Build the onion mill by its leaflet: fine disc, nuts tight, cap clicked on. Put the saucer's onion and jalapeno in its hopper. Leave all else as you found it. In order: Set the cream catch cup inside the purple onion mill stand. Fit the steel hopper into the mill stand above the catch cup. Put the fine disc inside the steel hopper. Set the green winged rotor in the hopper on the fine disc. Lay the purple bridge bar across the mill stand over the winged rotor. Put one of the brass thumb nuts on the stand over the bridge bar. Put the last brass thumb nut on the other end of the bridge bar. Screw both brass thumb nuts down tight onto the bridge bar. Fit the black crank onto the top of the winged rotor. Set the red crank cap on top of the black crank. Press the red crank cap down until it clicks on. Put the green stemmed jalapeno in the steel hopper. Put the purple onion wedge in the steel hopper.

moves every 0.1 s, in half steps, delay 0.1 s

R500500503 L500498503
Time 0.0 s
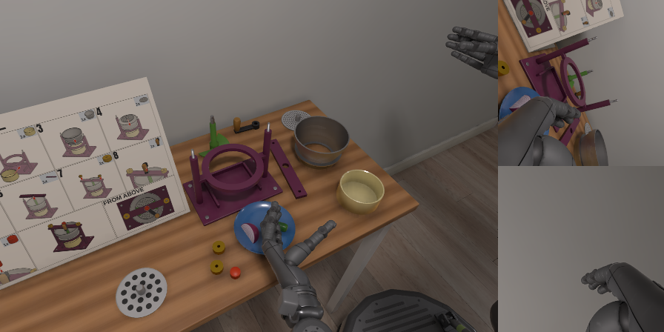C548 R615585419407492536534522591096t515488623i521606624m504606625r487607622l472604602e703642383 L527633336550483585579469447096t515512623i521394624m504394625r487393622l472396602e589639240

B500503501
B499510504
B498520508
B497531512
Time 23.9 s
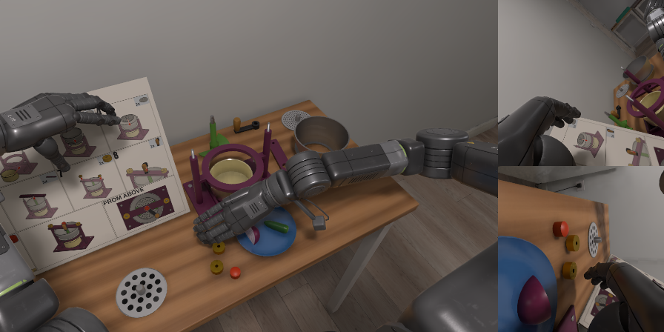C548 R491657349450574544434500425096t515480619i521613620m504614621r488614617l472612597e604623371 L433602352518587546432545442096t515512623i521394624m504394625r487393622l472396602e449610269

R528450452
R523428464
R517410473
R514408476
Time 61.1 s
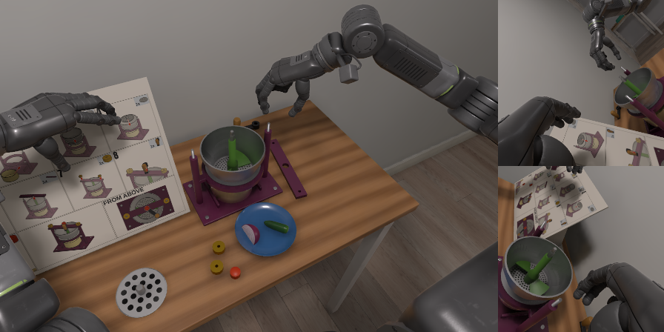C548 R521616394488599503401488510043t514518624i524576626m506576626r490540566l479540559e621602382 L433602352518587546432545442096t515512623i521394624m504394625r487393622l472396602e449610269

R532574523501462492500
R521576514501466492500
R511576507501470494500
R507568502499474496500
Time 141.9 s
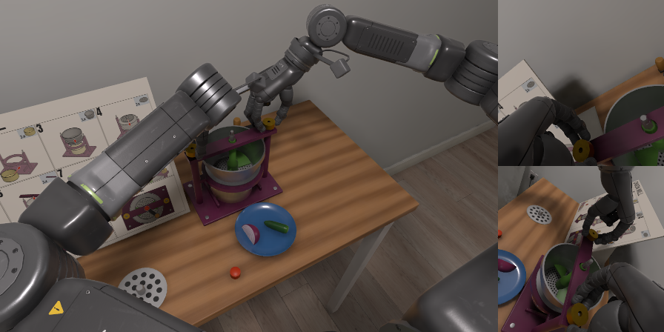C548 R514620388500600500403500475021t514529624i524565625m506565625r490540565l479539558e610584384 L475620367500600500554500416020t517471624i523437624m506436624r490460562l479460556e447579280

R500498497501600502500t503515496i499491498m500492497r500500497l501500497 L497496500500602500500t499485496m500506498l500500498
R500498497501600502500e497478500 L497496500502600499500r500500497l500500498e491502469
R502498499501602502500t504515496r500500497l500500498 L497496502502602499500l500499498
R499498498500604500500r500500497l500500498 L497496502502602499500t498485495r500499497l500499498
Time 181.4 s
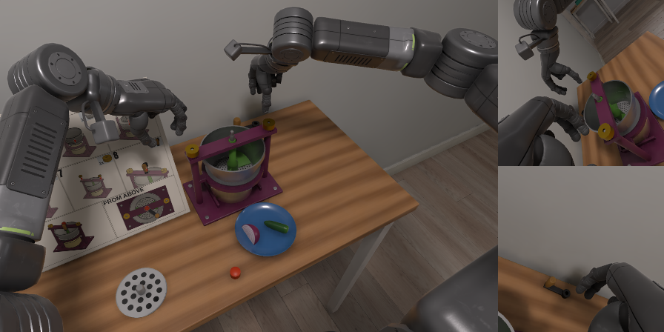C548 R509619409499600495475504597057t515512624i524584626m507585625r490540566l479539560e596577381 L463606362505598519422516440036t515479625i524428626m507428625r490460566l478461559e444584268

R505476481503474500500t500503500i500495500m500495500
R505468478503466500500t500499500
R507466477503462500500t501509499i500495499m500497499r500500499l500500499 L503498498
R507468477503460500500t500502500i500498500m500498500r499500500l501500500
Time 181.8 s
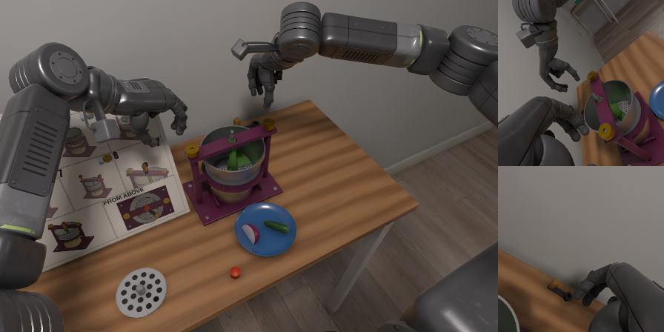C548 R510616406500600496461503592042t515518624i524575626m507575625r490540566l479539560e599576382 L463606363505598519422516440036t515479625i524428626m507428625r490460566l478461559e444584268

R506470475501458502500t500506499i500496499m500497499
R506476469501458502500t500498500i500501500m500501500r500500501l500500501
R508482465503458500500e529496505
R507490461503458500500m500501501e527498504 Le502506506
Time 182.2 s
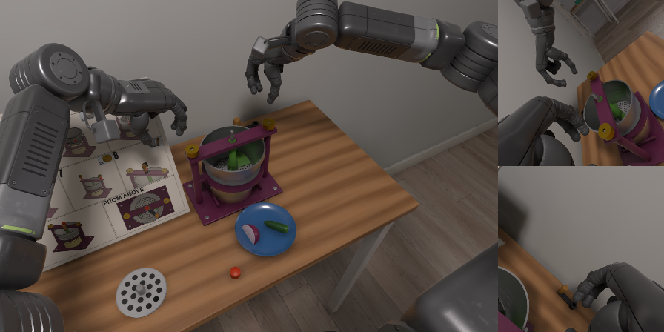C548 R511610402500600498438502578033t515523624i524571625m506572624r490540566l479539560e605576383 L463606363505598519422516440036t515479625i524428626m507428625r490460566l478461559e444584268

R509494460503458500500i500501500
R509496460501458502500l500500499
R509498460503460500500
R509498460503460500500
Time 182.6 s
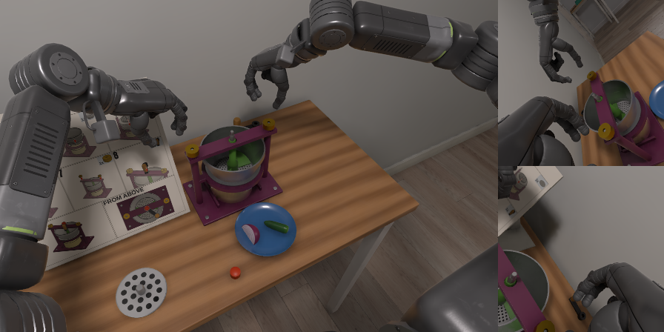C548 R512609394500600500419500558037t515521624i524573625m507573625r490540566l479539560e610576384 L463606363505598519422516440036t515479625i524428626m507428625r490460566l478461559e444585268

R507498461503462500500
R506500469501468502500
R505508478501478502500
R504520489500488500500
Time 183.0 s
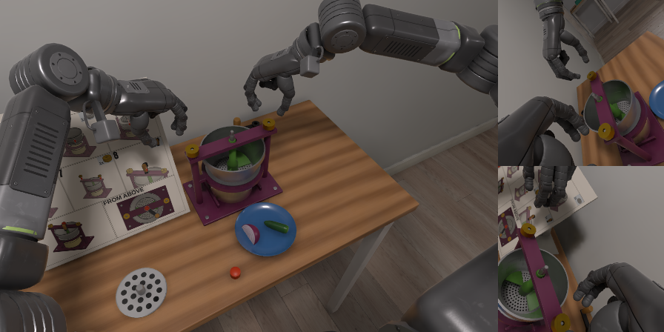C548 R513609387500600502407499536037t515521624i524573625m507573625r490540566l478539559e613578384 L463606363505598519422516440036t515479625i524428626m507428625r490460566l478461559e444585268

R503536495
R504540499
R503538500m500499500
R503524500t500505500i500495500m500494500
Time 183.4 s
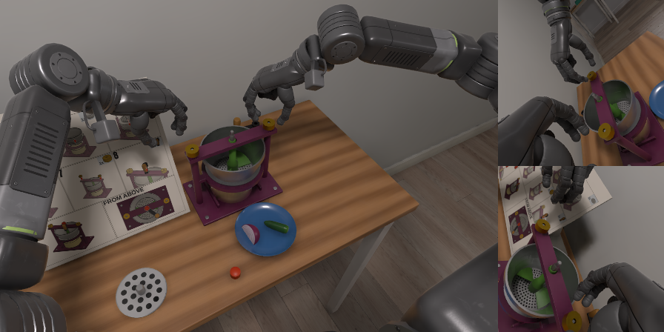C548 R513615386500600502405499531037t515521624i524573625m507573625r490540566l478539559e614581384 L463607363505598519422516440036t515479625i524428626m507428625r490460566l478461559e444585268

R503512500500504500500t500511500i500489500m500488500
Rt500511500i500489500m500489500
R502498499500506500500t500506500i500495500m500494500e500492500
R503498498500522500500t500500499i500501500m500497499
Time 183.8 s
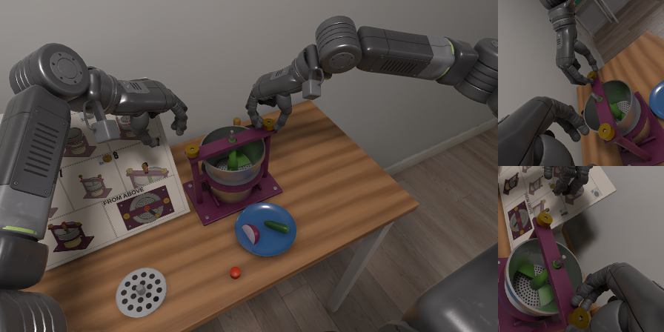C548 R513619386500600502406499533022t515528625i524563625m507565626r490540566l478539559e614583384 L463606363505598519422516440036t515479625i524428626m507428625r490460566l478461559e444585268

R504498499500546503500t501512496i499496498m499492496r500501498l501500499
R504500499500566503500t502524492i498490497m499486494r500500497l501500497
R503498500500572503500t503528489i498487495m499481491r500500497
R504498502500576500500i499490496r500500497l501500497
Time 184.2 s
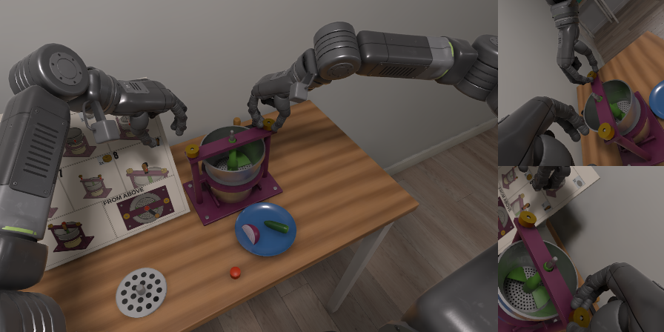C548 R513619386499600502416498555017t515531623i523560624m507566626r490540565l479539558e612581384 L463607363505598519422516440036t515479625i524428626m507428625r490460566l478461559e444585268

R507498502500576500500t505526490i499491497m497478490r500500497e447486491
R508496504500560500500t507526490i499493498r500500497l500500498
R512498506502534499500t503520492i499498500m497475489r500500497l500500498
Rt499514494i499495498m500474488l500501498
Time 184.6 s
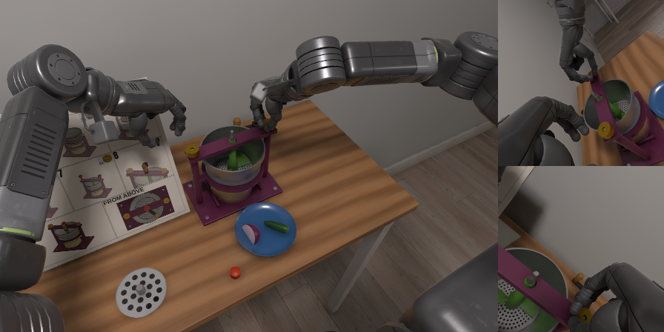C548 R511619385498600502449498586004t518541621i522552622m505568627r490540561l479539555e603579383 L463607362505598519422516440036t515479625i524428626m507428625r490460566l478461559e444585268

Rt498513495i499495498r500501497l500501498
Rt497513495m496479491
Rt498509497i500497499m494484494r500500499
R514500502t499503499i500499500m499495499r500499501l500500501
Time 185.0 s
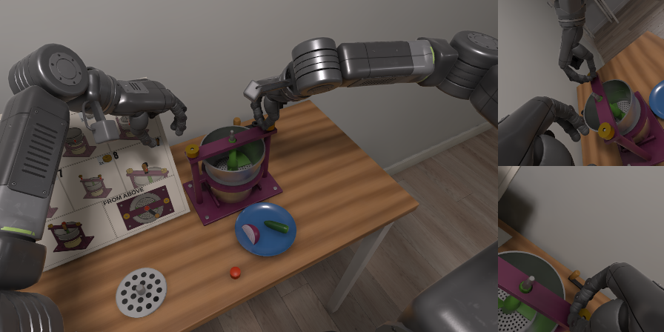C548 R511618386498600502453497588003t519541621i522552622m512566626r490541558l479540552e602579382 L463607363505598519422516440036t515479625i524428626m507428625r490460566l478461559e444585268

R513500500t500499500i500501500m502499499
R509500498i500502500m502500499r500500501
R507500499t499498500m501499499
R506498498t499497500i499502500m501499499
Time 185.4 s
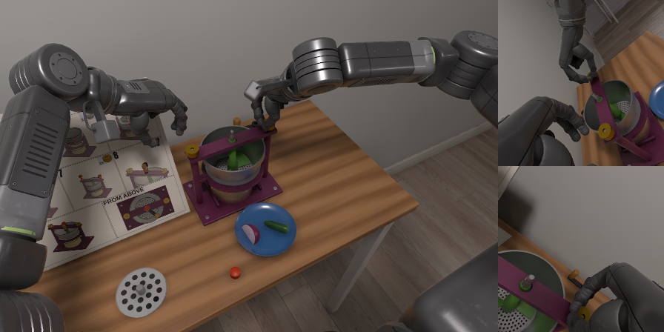C548 R512618385499600502453497588007t520540622i523554623m512570627r491540559l478540553e601579382 L463606363505598519422516440036t515479625i524428626m507428625r490460566l478461559e444585268

R506498498499496498500t498491501i500508501m499502498r500500502l500500501
R506498501499488498500t497483502i501518502m496506498r500500503l500500502
R507498502500476500500t497485502i500521502m496506498r500500504
R507498502500460500500i500516501m495503499r499501503l500500502
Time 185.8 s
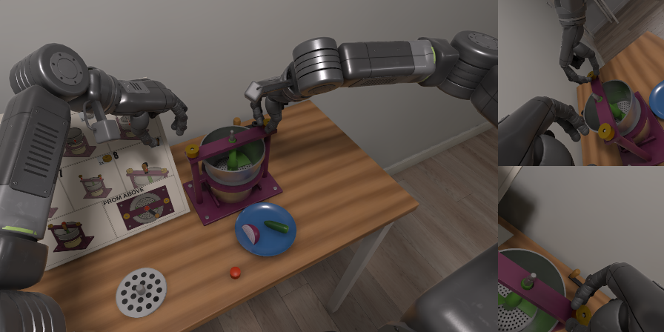C548 R512618385500600502452498588017t519533622i523559623m513573626r491540560l478540554e602579382 L463607363505598519422516440036t515479625i524428626m507428625r490460566l478461559e444585268

R506500501500446500500t498495501i500504501m497499500r499501503
R504500502502438499500i501498501r500500502l500500502
R505500503502436499500r500500502e541504506
R505498503500438500500i500498500m499499500l500500502
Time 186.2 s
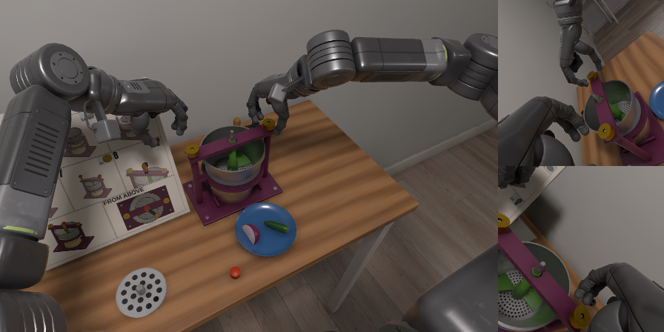C548 R513619386500600502426498568041t516520624i524576626m507575625r490540564l478540557e609581384 L463606363505598519422516440036t515479625i524428626m507428625r490460566l478461559e444585268

R505496503500444500500r500500501
R506498501500458500500
R506498501500472500500
hold
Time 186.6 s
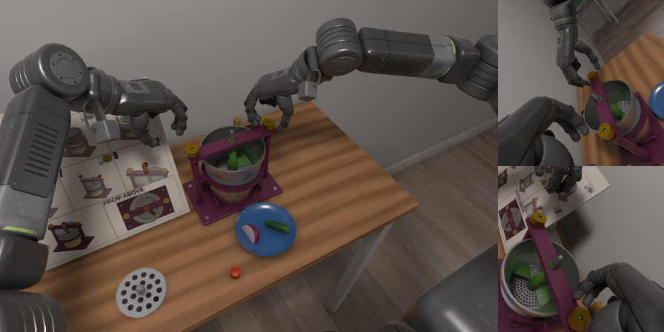C548 R513618386500600502407499537040t515519624i524574626m506575625r490540566l478540558e614582384 L463606363505598519422516440036t515479625i524428626m507428625r490460566l478461559e444585268

Rl501499501
hold
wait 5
R501502502t500503500i500496500m500497500
R501504504497498500500t500505500i500495500m500496500
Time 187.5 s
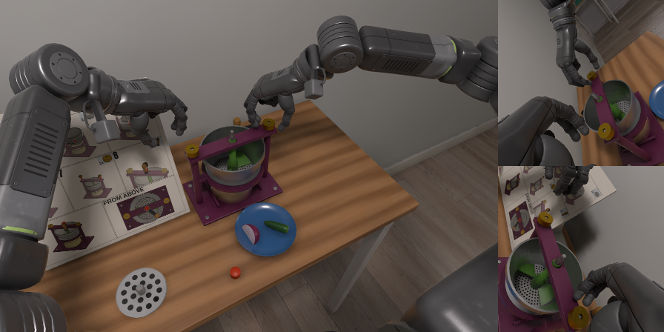C548 R513619386500600502405499532040t515519624i524574626m506575625r490540566l479539559e615582384 L463606363505598519422516440036t515479625i524428626m507428625r490460566l478461559e444585268

R501504507m500496500
R501502507497500500500t500506499i500497500r500500499
R502500503497502500500t500501500i500497500r500500501
R503498500498504501500t500505500i500494500m500494500r500500501
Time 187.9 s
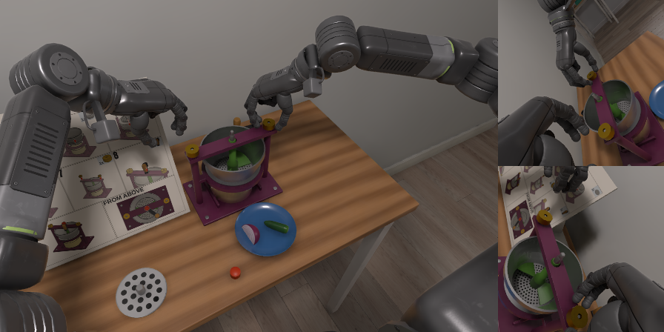C548 R513620388500600501405500531030t515525624i524569626m506570625r490540566l479539559e614583384 L463607363505598519422516440036t515479625i524428626m507428625r490460566l478461559e444585268

R503498500500506500500t499498500i500494500m500490500r500500501
R503498500500510500500i500494500m500496500r500500499
R502498499500530500500i500496500m500496500
R503498498500554500500t501513498i499495498m500496498r500500498l500500499
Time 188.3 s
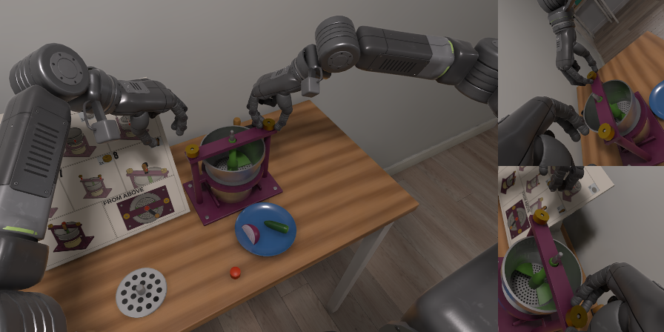C548 R513620388500600500406500535024t515524624i524563626m506563625r490540566l479539559e614583384 L463606363505598519422516440036t515479625i524428626m507428625r490460566l478461559e444585268

R503498498500570500500t502524494i498491496m500491496r500500497l500500497
R504498499500574500500t504532489i498486494m499487493r500500497l501500497e461484496
R503498500502574499500t506529489m499485493r500500497
R504498502502570499500t508529489i497486495m499483492r500500497l501501498
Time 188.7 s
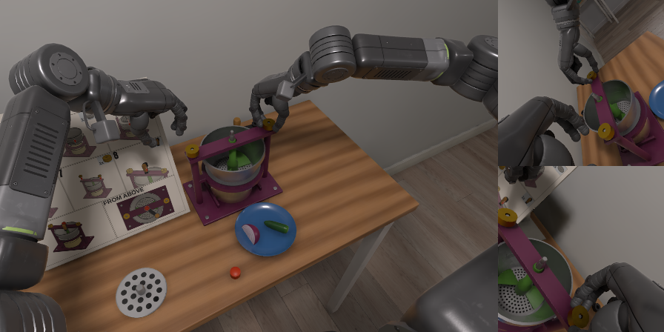C548 R513620387500600499427500568019t511528624i524561625m506564625r490540563l479539557e609581384 L463606362505598519422516440036t515479625i524428626m507428625r490460566l478461559e444585268

R505496503500548500500m499482492r500500497l500500498
R507496505500524500500t510528489i497489496m499481492r500500497l500500498
Rt512529489r500500497l500500498
hold
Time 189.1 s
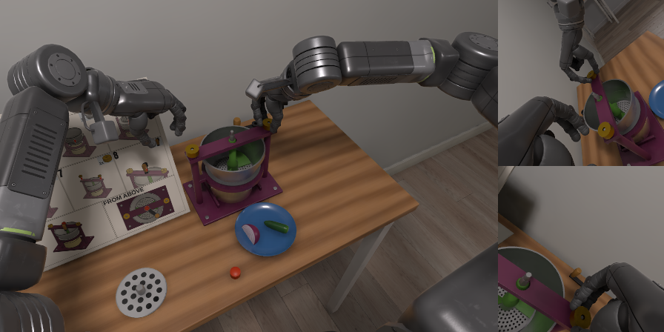C548 R512620387500600500452500588017t509529623i524558624m506565625r490540560l479539554e603580383 L463607362505598519422516440036t515479625i524428626m507428625r490460566l478461559e444585268

R508498504t513529489r500501498l500501498
R504498499500500500500
hold
Rt513530488i497488495r499501499l500501499
hold
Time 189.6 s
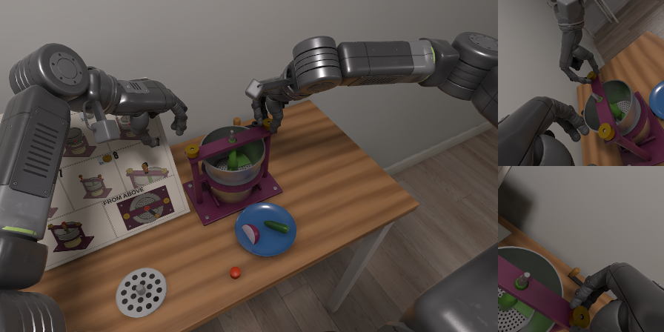C548 R513620387500600500453500588018t510529624i524559625m506564625r491541557l479540552e602580383 L463606363505598519422516440036t515479625i524428626m507428625r490460566l478461559e444585268

R502498499500500500500
Rt514530488m499481491r500502499
hold
R504498499
Rt510522493i498491497m499486494 L500498497
R506498501500504500500t502506499i499497499m499496499 L496502488503500498500
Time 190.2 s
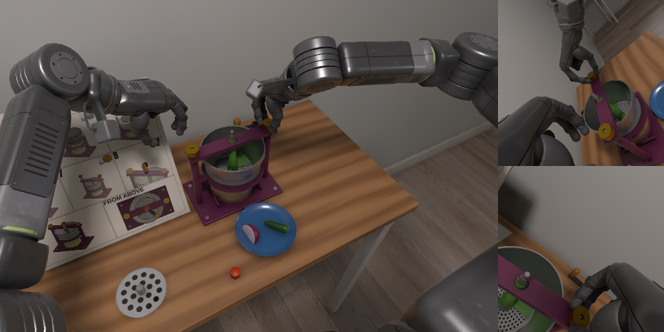C548 R513620387500600500452500588018t512529624i524559625m507565625r490543556l478541551e602580383 L463607363505598519422516440036t515479625i524428626m507428625r490460566l478461559e444585268

R507498502t499500500i500501500m500501500r500499500 L489510473511500494500
R507498502500506500500t500499500i500501500m500501500 L477520452518500488500
Rt501499500i500502500m500502500 L466530435526500484500
R504498499500504500500t500498500i500502500m500502500 L459534426531500481500
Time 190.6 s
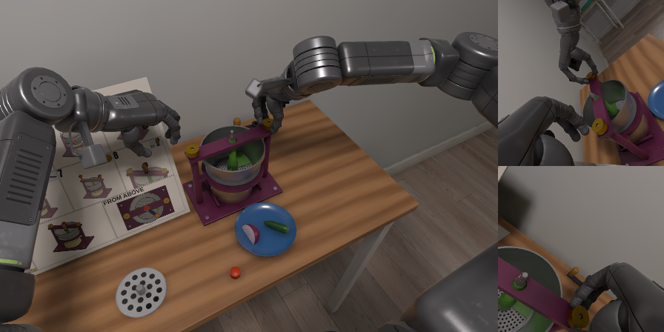C548 R513620388500600500454500589023t511526624i524562625m507566626r490542556l478541551e602580383 L460609357510596527423525442036t515479625i524428626m507428625r490460566l478461559e442588261

R503496500500504500500t501495500i500507500m500506500r500499502l500499501 L461536429531500481500
R503490500t502494500i499510500r500497503l500499503 L471528444523500484500
R503480500t503496500r500499506 L481516464513500490500
R503458500500498500500t502499500i500503500l501499506 L493506485506500495500
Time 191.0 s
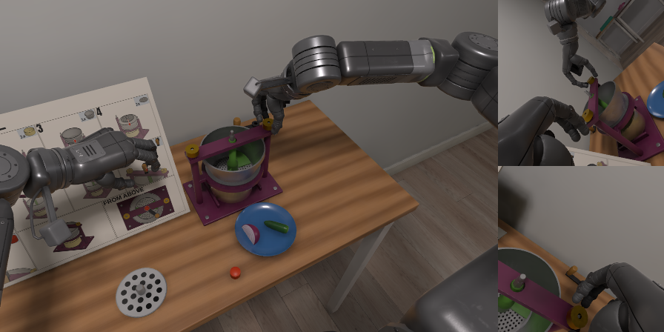C548 R513619388500600500456500590035t513521624i523571625m507572626r490540559l478540553e602580382 L453615345521588543427543448036t515479625i524428626m507428625r490460566l478461559e442594242

R501442502500494500500t502501500r500499503
R497440512501488502500r500500502l500500503 L502498499
R492458529502484503500r500500502l500500502
R484480557505476506500r500501503
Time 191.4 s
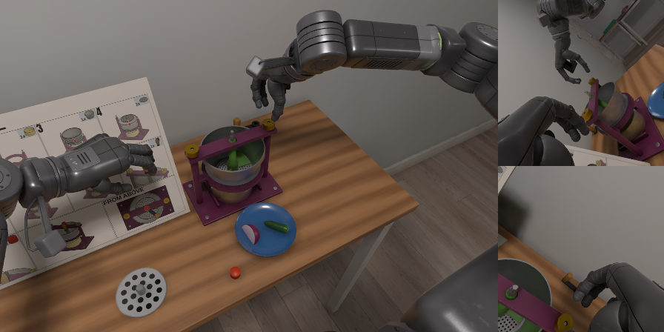C548 R512610389500600501452499588036t515521624i524572625m507572626r490540563l478540558e602576382 L452616344522587545427545448036t515479625i524428626m507428625r490460566l478461559e443595240

R476504576507470509500r500500502e517512505
R473526585509464511500e519524505 Le498494501
R473542585510462513500t500501500m499498499r500500501
R476558578510460513500i500499500m499499499
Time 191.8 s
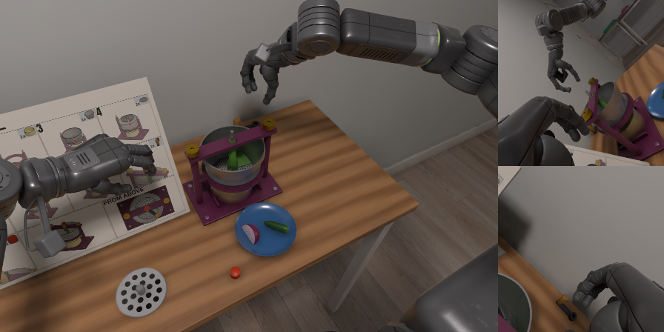C548 R507611403494600504435493576035t515522624i524572625m507572626r490540566l478539559e605577383 L452616344522587545427545448036t515479625i524428626m507428625r490460566l478461559e443595240

R479572573511460514500
R482580571511460514500 L504498499
R482582568510460513500
R484580564510462513500
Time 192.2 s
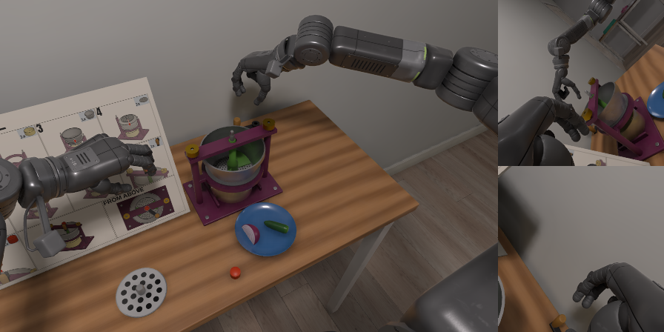C548 R502625418485598508419483555034t515522624i524571625m506571625r490540566l478539559e607587383 L452616344522587545427545448036t515479625i524428626m507428625r490460566l478461559e443594239

R484574557509466511500
R488566543507476509500
R490556529506484508500
R496544514
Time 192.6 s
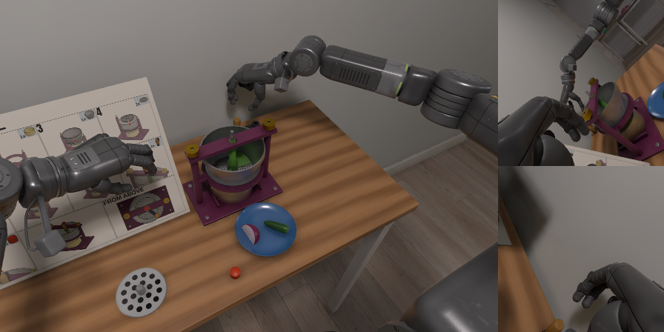C548 R499639428477597508410476537034t515522624i524571625m506571625r490540566l478539559e602596381 L452616344522587545427545448036t515479625i524428626m507428625r490460566l478461559e443594239

R498534507
R500518500
R502508499
hold
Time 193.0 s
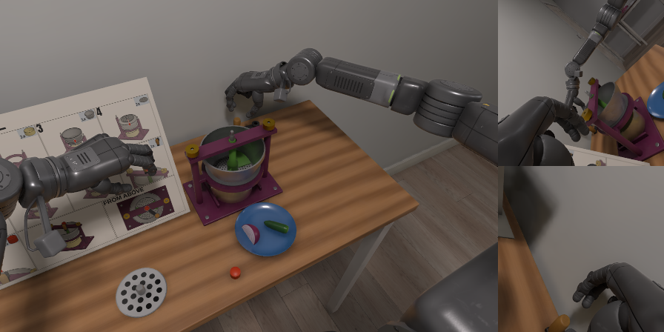C548 R498645429475597509410474535034t515522624i524571625m506571625r490540566l478539559e599601379 L452616344522587545427545448036t515479625i524428626m507428625r490460566l478461559e443594239

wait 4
R503496500
hold
hold
hold
R503506500500498500500
R498516501
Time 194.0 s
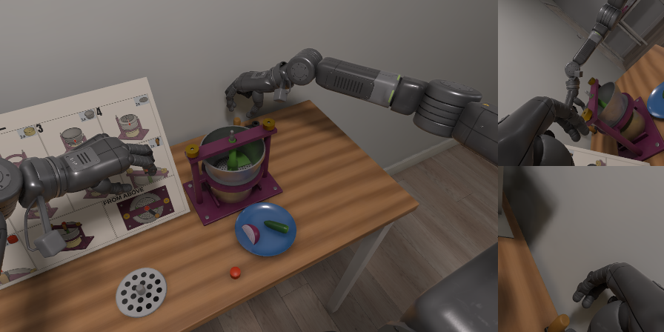C548 R498645429476597509410474535034t515522624i524571625m506571625r490540566l478539559e599601379 L452616344522587545427545448036t515479625i524428626m507428625r490460566l478461559e443594239

R497528502
R494532502500500500500
R495536504
R494534502t500502500i500498500m500498500
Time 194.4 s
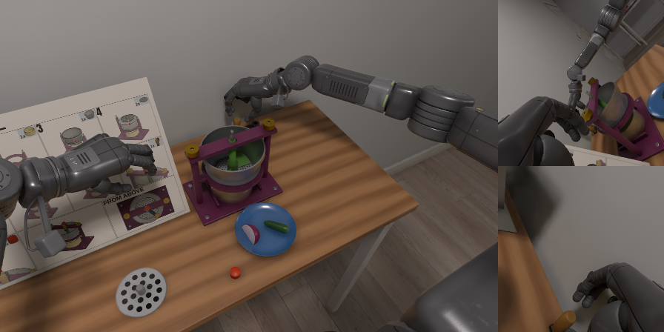C548 R497650430476597509410474535034t515522624i524571625m506571625r490540566l478539559e597603378 L452616344522587545427545448036t515479625i524428626m507428625r490460566l478461559e443594239

R494528502t500504500i500496500m500496500
R496522501t500504500i500496500
R500514500t500504500i500496500m500496500
Rt500504500i500496500m500496500
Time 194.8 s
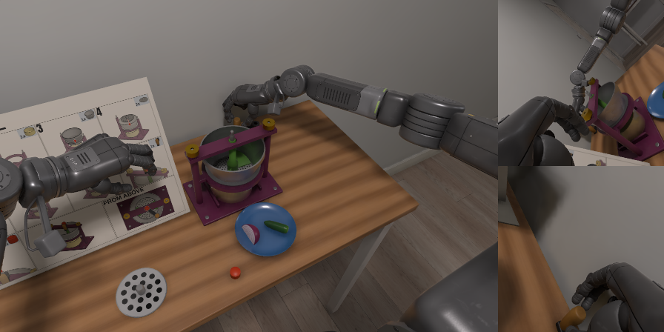C548 R495656431476597509410474535026t515526624i524567625m506568625r490540566l478539559e593606375 L452616344522587545427545448036t515479625i524428626m507428625r490460566l478461559e443594239

Rt500504500i500496500m500496500
Rt500504500i500495500m501496500
Rt500503500i500495500m501496500
R502496499t500499500i500499500m500496500
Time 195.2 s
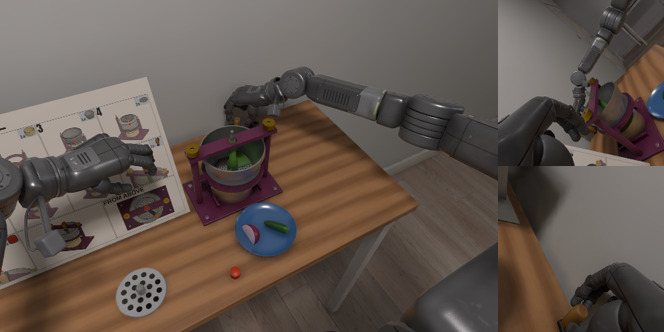C548 R495657431476597509410474535017t515530624i524562626m506563625r490540566l478539559e592606375 L452616344522587545427545448036t515479625i524428626m507428625r490460566l478461559e443594239

Ri500501500m500498500
R502494499t500507498i499496499m500499499r500500499e497490502 L508500497498502501500t500497500i500502500m500501500
R503488500t501515496i499493498m500497498r500500497l500500497 L517506492497504502500t501490498i499505499m500504499r500500499l501499499
R503476500t501511498i499495499l501500497 L534516485492508506500t500496500i500502500m500502500r500500501l501500500
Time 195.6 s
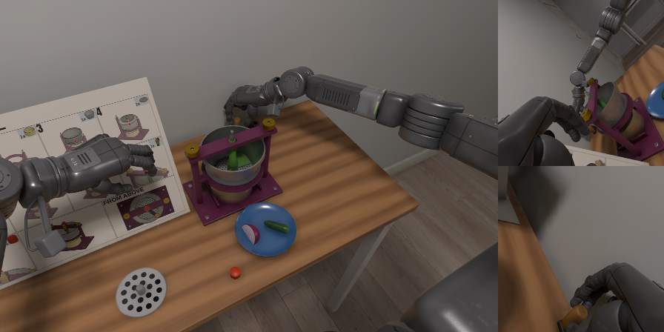C548 R495656431476597509410474535015t515531624i524561625m507561625r490540566l478539559e592606375 L453616344522587544427545448033t515477625i524429626m507429625r490460566l478461559e443594239

R503466498t501510497i499494498r500500497 L554528475486512511500t500501500r500500501
R502458493500502500500t501511497m499495498r500500497l501501498 L572540468481514515500
R500454487500504500500i499493498r500500497l500500498 L585548463478518517500
R497454477500506500500t501512497r500500497l500500498 L593552459475520517500
